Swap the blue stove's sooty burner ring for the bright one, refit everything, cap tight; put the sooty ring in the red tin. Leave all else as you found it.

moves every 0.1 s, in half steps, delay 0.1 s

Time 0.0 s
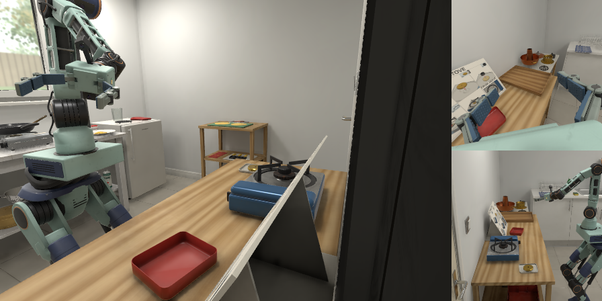C514 R415502376504529404402481490138e356428482

hold
B502502500
B507507500
B514513500
B520520500
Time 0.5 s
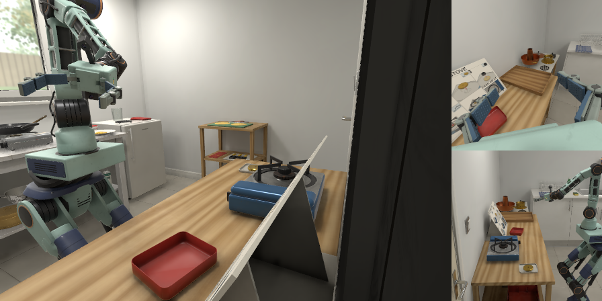C514 R417502377504529404402481490138e357428483

B526526500
B530530501
B533532501
B534533500
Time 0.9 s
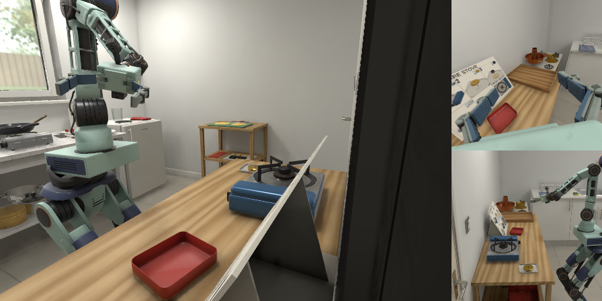C514 R433502384504529404402481490138e371428489

B533534500
B532533500
B530530501
B526525501
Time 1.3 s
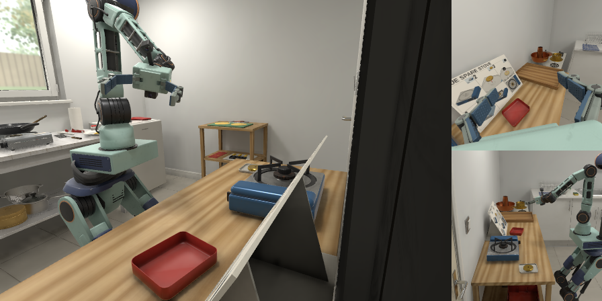C514 R452502392504529404402480490138e389428497

B521520500
B515514500
B507507500
hold
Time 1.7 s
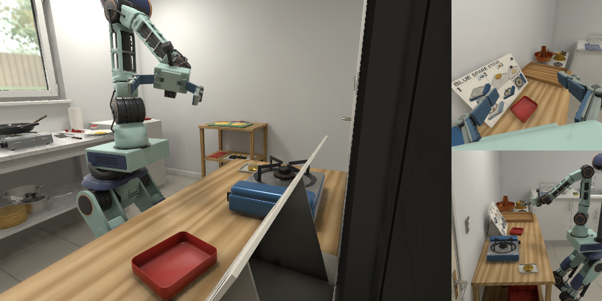C514 R463502397504529404402480490138e402428502

hold
hold
hold
hold
R516510515504498499460
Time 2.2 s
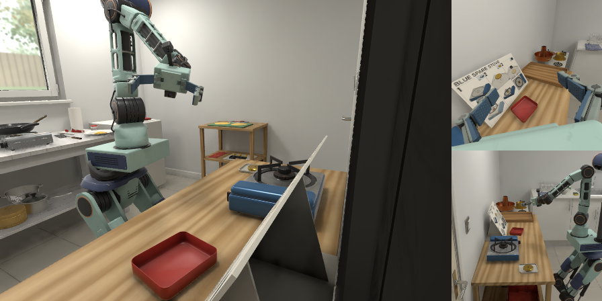C514 R462502397504529404402481490138e402428503

R537520531507498497460
R555530544509496497460
R566536552511494496460
R571540559514494497460
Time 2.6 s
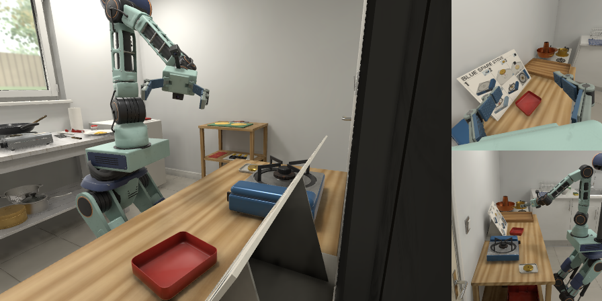C514 R469506402506533406402483488119e404428501

R574542560514494497461
R576542561514494497500
R576544561514494497500
R574542562514494497500
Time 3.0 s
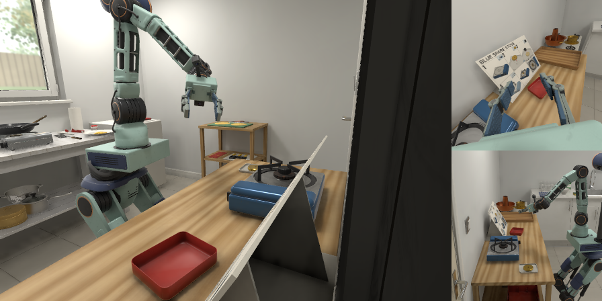C514 R485515415511542410403487482066e412429494

R574542562516494496500
R574542562516494496500
R572542561514494497500
R574542560514494497500
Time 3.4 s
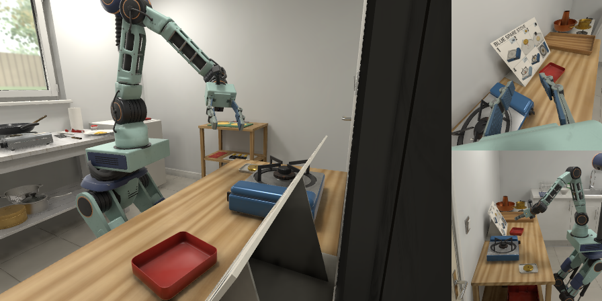C514 R501524429515551415403491477066e424432488

R574540560515494499500
R574542562515494499500e559528474
R574540562514494497500
R574542560515496499500
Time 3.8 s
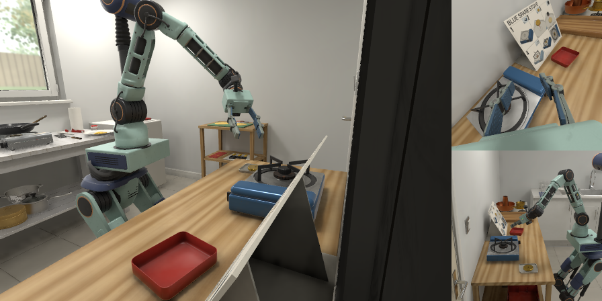C514 R518533442519560422404495473066e437437483

R572540561515494499500
R568540558515494499500
R561534550512496498500
R549526539508496499500
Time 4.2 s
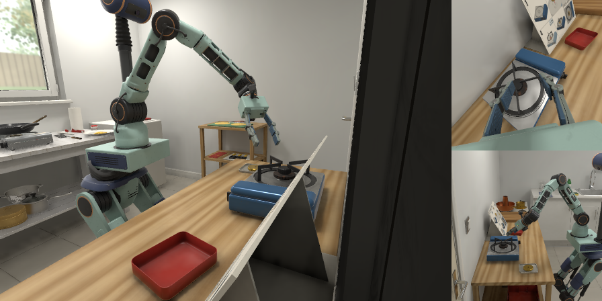C514 R533542455521567429405498470066e450445480

R532518529506496500500
R516510515
hold
hold
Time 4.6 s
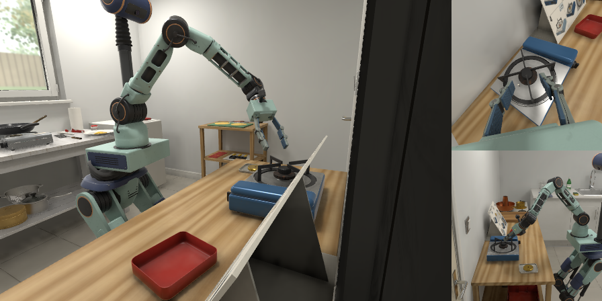C514 R541547462522571433405499468066e457450481

hold
hold
hold
R503516490500500500460
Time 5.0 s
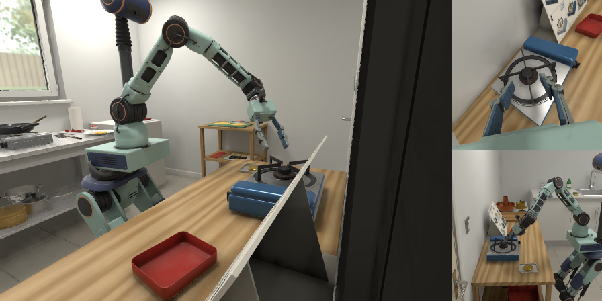C514 R541547462523571433405500468066e457450481

R508534480500500500460
R508546471500502500460e520524480
R510546471500500500467
R509538473
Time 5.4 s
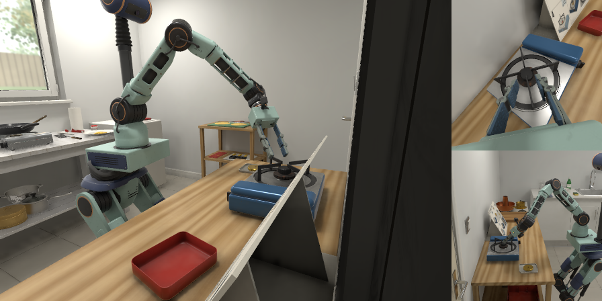C514 R542554457522571433405500469038e459453478

R507526478
R502512489
hold
R500500500
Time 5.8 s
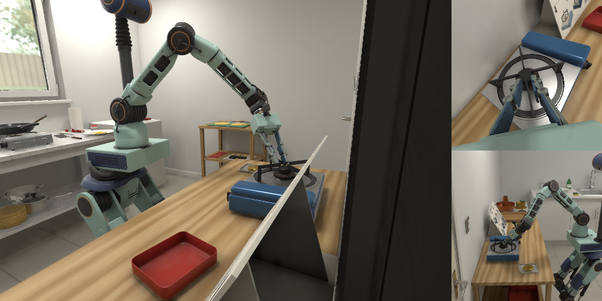C514 R544559454522571433405500468024e462456476

R500500500502500499476
hold
hold
hold
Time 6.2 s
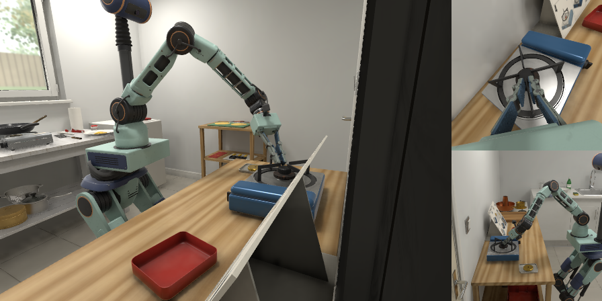C514 R544559454523571433405500468005e462456476

hold
hold
hold
hold
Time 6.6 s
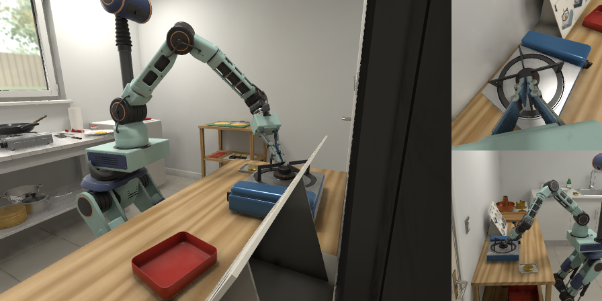C514 R544559454523571433405500468003e462456476

R500486500
R500470500
R500454500
R500446500497502499500
R500454500
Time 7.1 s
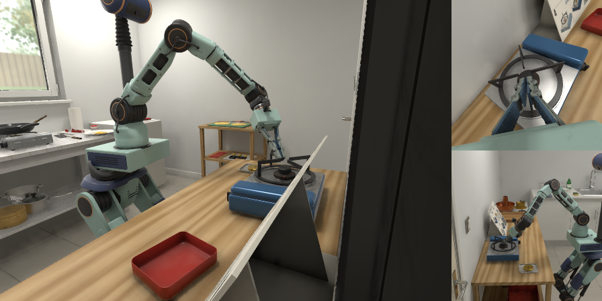C514 R543554454522572434405500468003e459454476

R501466502
R500482500
R500492500
hold
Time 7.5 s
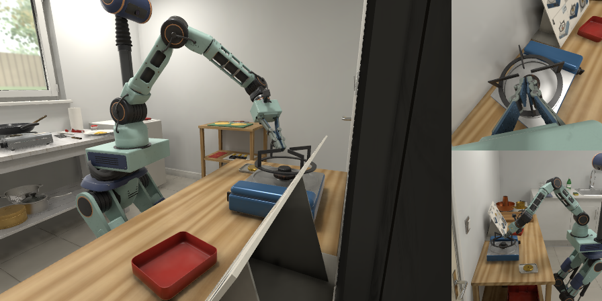C514 R544547454522571433405500469003e457451477

hold
R505484509497496499500
R512470521498492501500
R524460542500488500500e496494508
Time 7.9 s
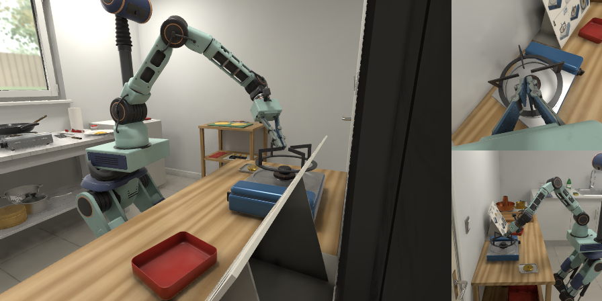C514 R545544455524570433406500467003e456451478

R535458560500484500500e500498513
R545462575499478498500e507500519
R549470586499476498500
R552480587497476499500
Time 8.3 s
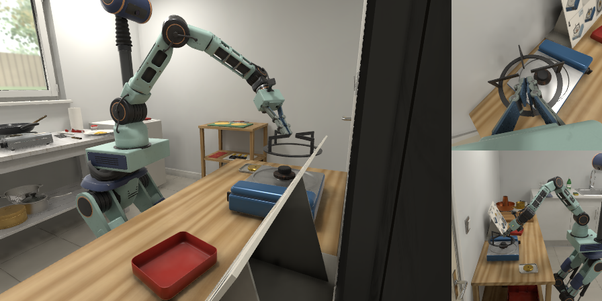C514 R553536468532571437411500455003e456450480

R555488590499474498500
R552496589499474498500
R552504587499474498500
R547520581500476500500e532528516
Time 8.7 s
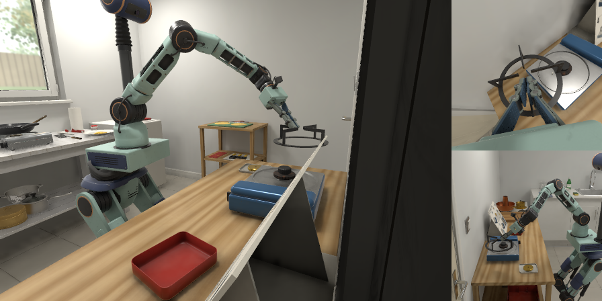C514 R564535488543571444421500439003e461453486

R540536566500480500500
R531552548499484498500
R520566537499488498500
R510582522
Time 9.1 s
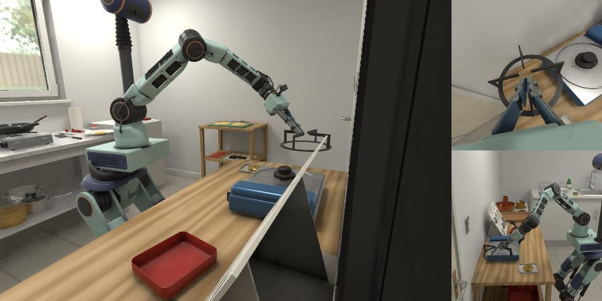C514 R573544501550571450430499428003e469460490

R506594511502496499500
R502596506e530544500
R500588504e528546500
R499570503
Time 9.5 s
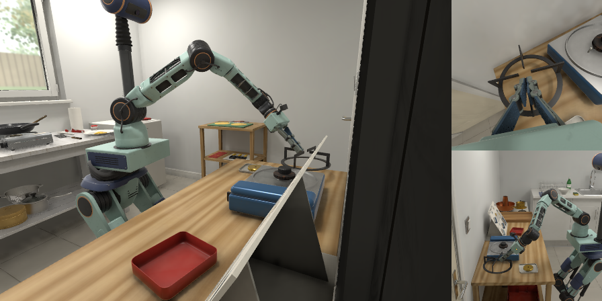C514 R574564503552571452432500427003e476469492

R498554501
R497532499
R500518500
R501506502
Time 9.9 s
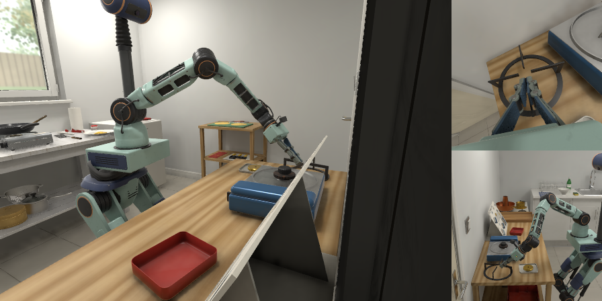C514 R574575503552571452432500427003e480475493

hold
hold
R500508500500500500518
hold
R500506500
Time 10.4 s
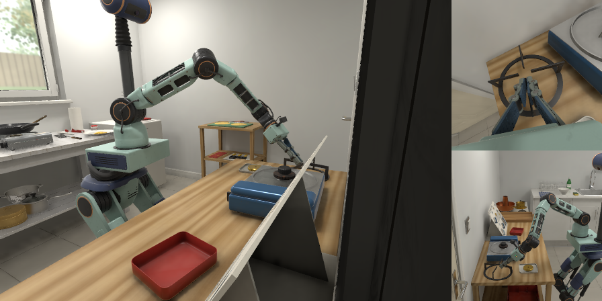C514 R574575503552571452432500427009e480476494

hold
hold
hold
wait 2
R491478510
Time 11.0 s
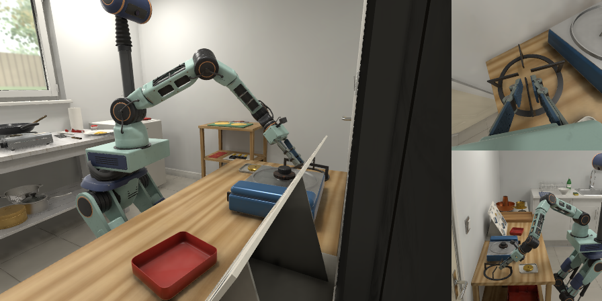C514 R574575503552571452432500427024e480476494

R481454518502500499500
R477440517505506496500
R476442509512516493500
R482456496527530486500e478468481
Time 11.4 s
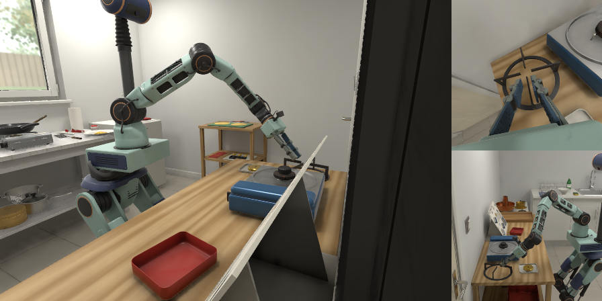C514 R571567506552571452431502428024e476470494

R486468480538546477540e480476469
R490474467546558474540e482480468
R490474467550564473540e479478472
R490474467551568470534e477478472
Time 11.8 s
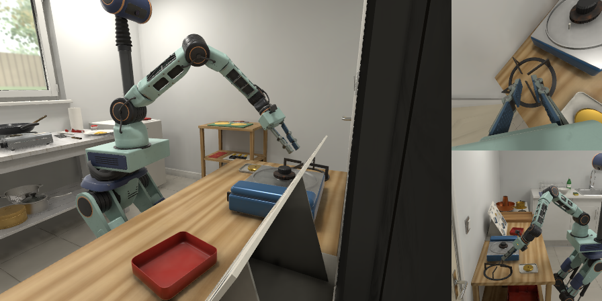C514 R567559503549575455415530457032e471463489

R488478468547568472500e479482474
R487480466548570474500
R488482468546570474500
R490486467544572475500
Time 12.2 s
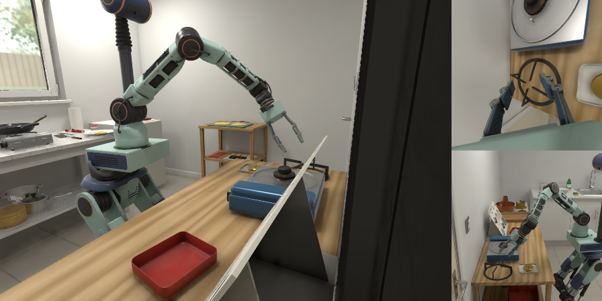C514 R565554496544580460418554518066e467459483

R490488467544574475500
R487490466543574478500
R487492466543574478500e485492478
R490496467541574478500
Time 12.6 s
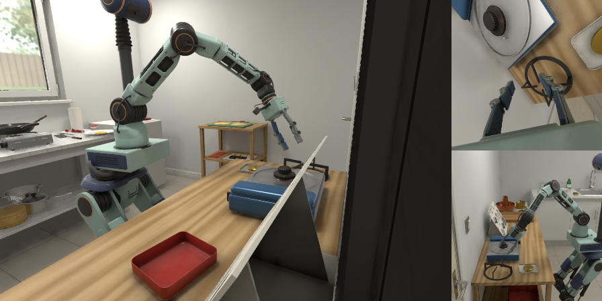C514 R562551489538585464455551573066e463456480

R489498466540576481500
R488498468538578482500
R488500468537578484500
R488500468535578485500
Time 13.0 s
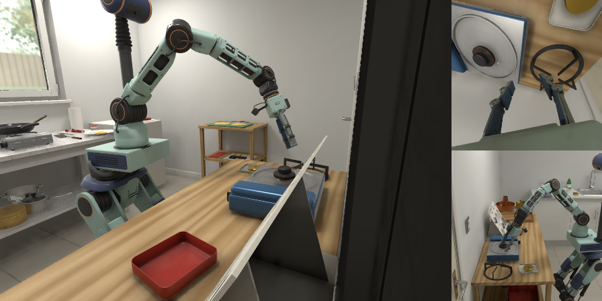C514 R560551482533590470512528595066e460454477

R489500466533580486500e494500485
R487500466533582486500
R488502468532580488500
R490500467530582489500
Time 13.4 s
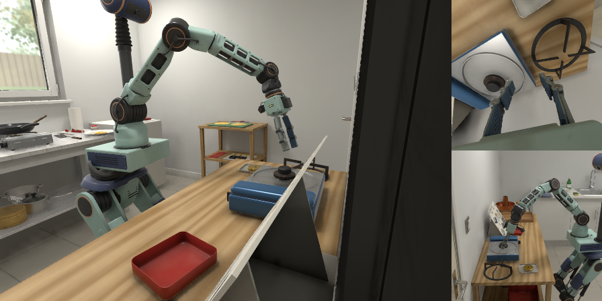C514 R557551475526593475567500574066e458454474

R489500466528584490500
R488498468526582490500e497502493
R488498468525582493500e498504490
R487498466525586493500e502504493
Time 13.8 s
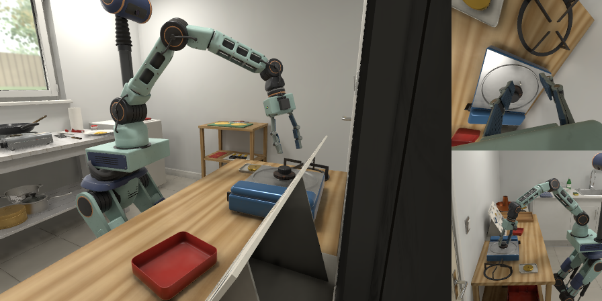C514 R555550468520596481597483519066e458454473

R488498468523586493500e502504495
R488496468522586496500
R488494468520584497500
R487494466519586499500
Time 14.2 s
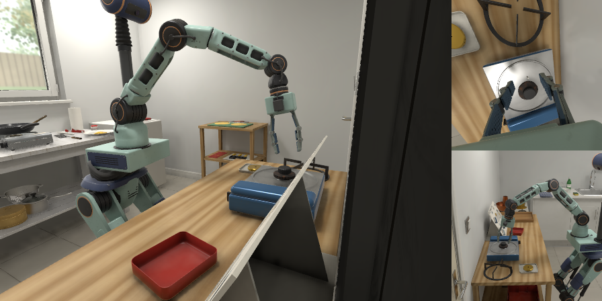C514 R552550461514598487586481453066e458455471

R487490466517588500500
R490490467515586501500e508510493
R489488470513584501500
R490492474511570502500
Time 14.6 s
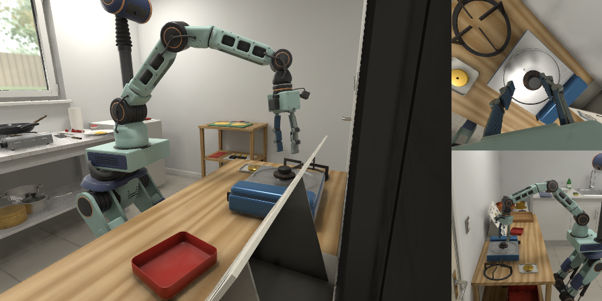C514 R549548454508599493539490409066e460456471

R492494479508554504500
R494494483506544504500
R494496485505542502500e519504534
R492500484503542503500e529504566
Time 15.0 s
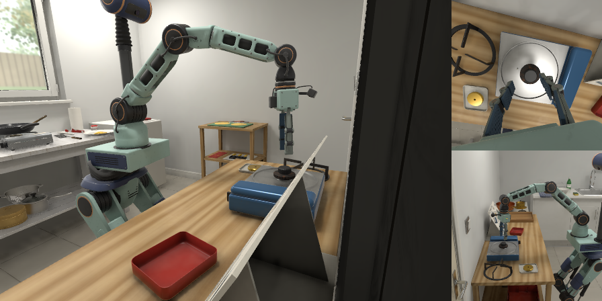C514 R548546449503600497496497400066e461458470

R495500487503540503500e536512574
R497508486503534503500e535520560
R498522488501522502500e527520539
R498526494501512502500e516514520
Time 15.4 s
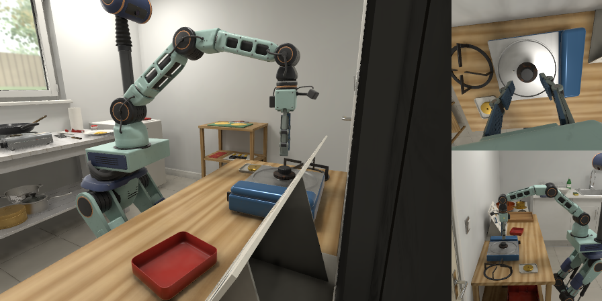C514 R547547446501600500466500406066e468461484

hold
R499504498
hold
hold
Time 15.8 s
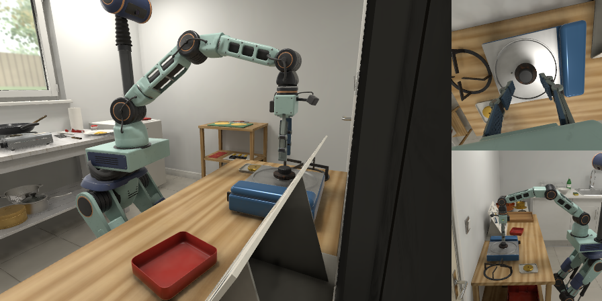C514 R546550445500600501461501408066e471463486

hold
R501516502500500500488
R503534501
R503546503500498500500
R501546504
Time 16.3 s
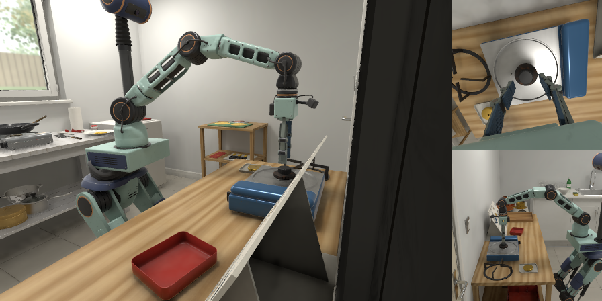C514 R547553446500600501461500408058e471464486

R501538502
R500528500
R500514500
R500504500
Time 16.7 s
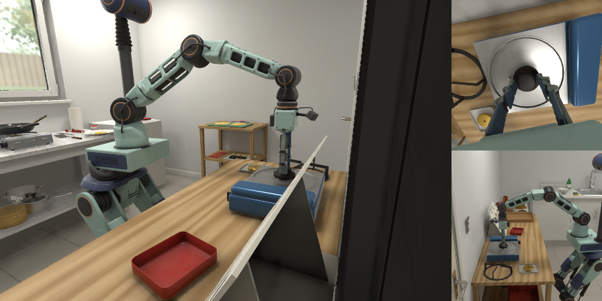C514 R547562446500600501462500407054e473466486

hold
R500500500500500500460
R500500500500500500460
R500500500498500501460
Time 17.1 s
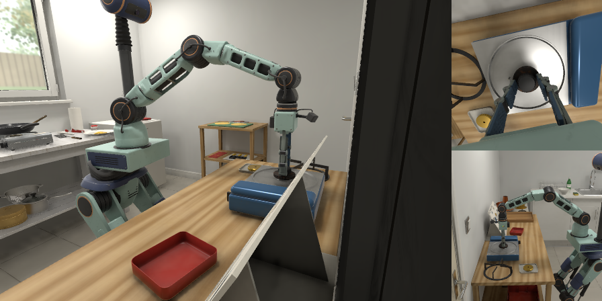C514 R547562446500600501462500407047e473466486

R500500500500500500460
R500500500500500500490
R500500500500500500490
R500500500500500500490
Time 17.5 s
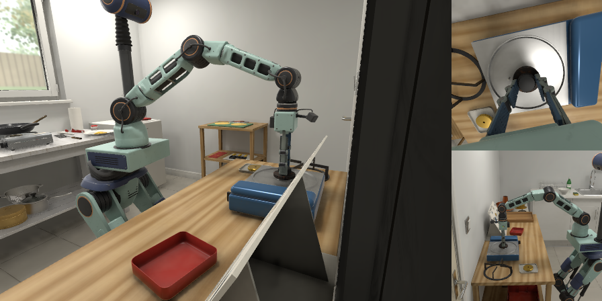C514 R547562446500600500462500407042e473466486

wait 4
R500500500500470500500
R500500500500438500500
R501500502500416500500
R501498502500404500500
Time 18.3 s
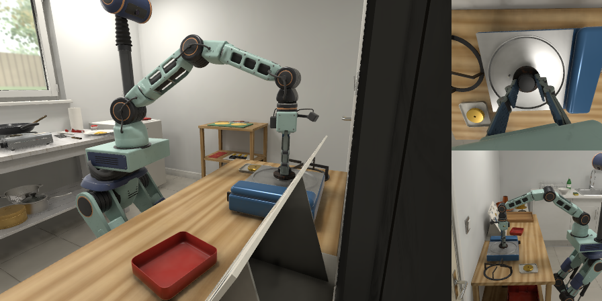C514 R547562446500600500484500401042e473466485

R501498502500396500500
R501498502500396500500
R501498502498396501500
R501498502498396501500
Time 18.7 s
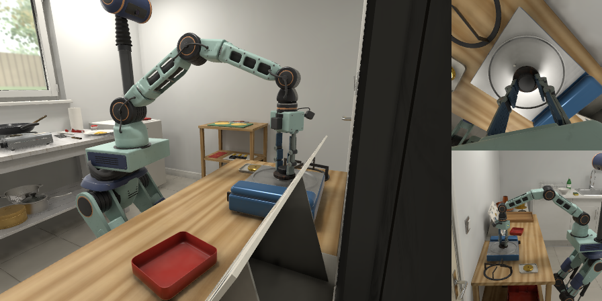C514 R547562446500600500556501417042e471465481

R501498502500396500500
R501498502500396500500
R501498502500396500500
R501498502500396500500
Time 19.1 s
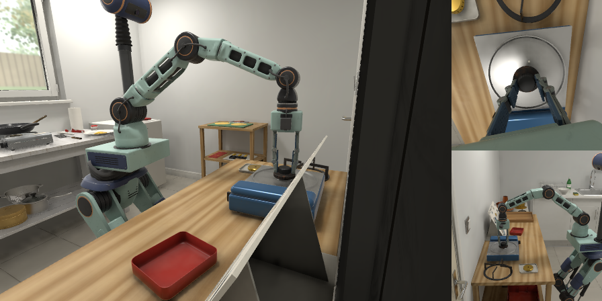C514 R547562446499600500598500481042e469464476

R501498502500396500500
R501498502500396500500
R501498502501396502500
R501498502501396502500e491508469
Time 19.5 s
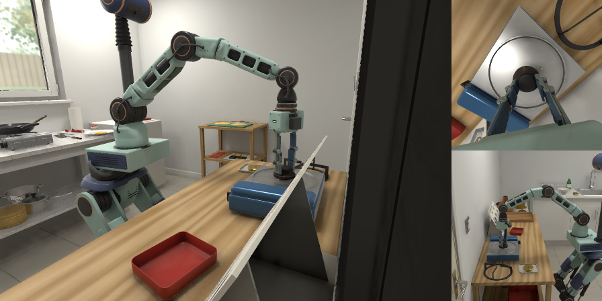C514 R547562446500600499583500556042e467464472

R501498502501396502500
R501498502499396503500
R501498502498398501500
R501498502498398501500
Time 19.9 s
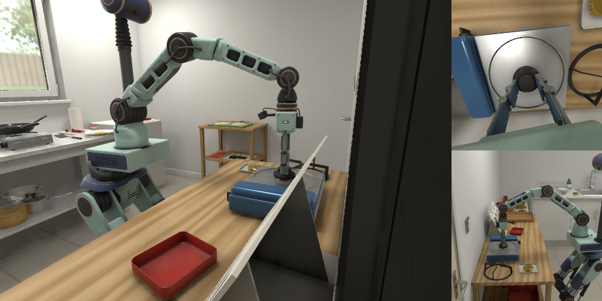C514 R547562446500600500519500598042e465465466

R501498502498396501500
R501498502498394501500
R500498500497396499500
R502498499497396499500
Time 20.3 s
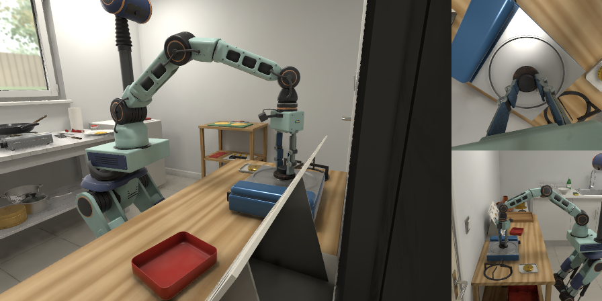C514 R547562446500600501445499583042e464467461

R502498499497398499500
R502498499497396499500
R502498499499396498500
R502498499499396498500
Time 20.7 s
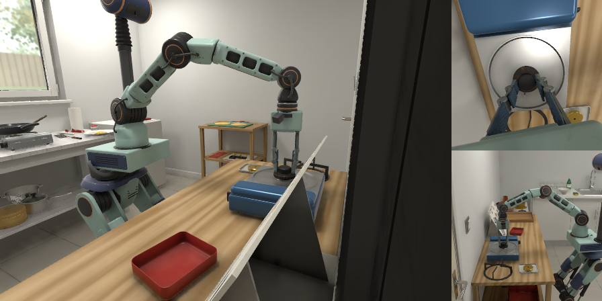C514 R547562446499600500402499520042e463469457

R502498499499396498500e490512474
R502498499499396498500
R502498499500396500500
R502498499500400500500
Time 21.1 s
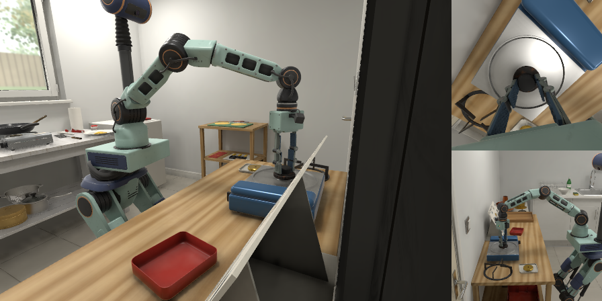C514 R547562446500600500417500445042e462471452

R502498499500414500500
R502498499500432500500
R503498501500462500500
hold
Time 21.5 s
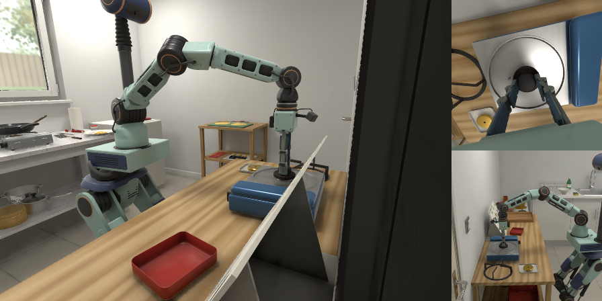C514 R546562446500600500467500406042e461474449

hold
R503498501499502498512
hold
hold
